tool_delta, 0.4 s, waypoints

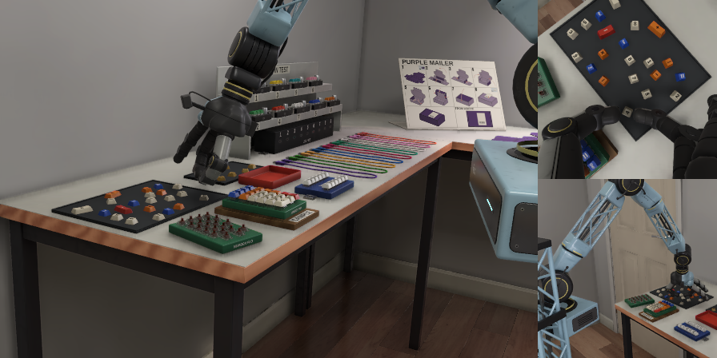R -125 299 1180, -35 93 -14, -32 2 95, 18, tips 0 -22 158, 30 124 157, 0 19 160, -30 124 157. Camera 340, 1 24 97, 100 -4 0

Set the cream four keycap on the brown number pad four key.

R499502502487501530499t500500500i500500500m500500500r500500500
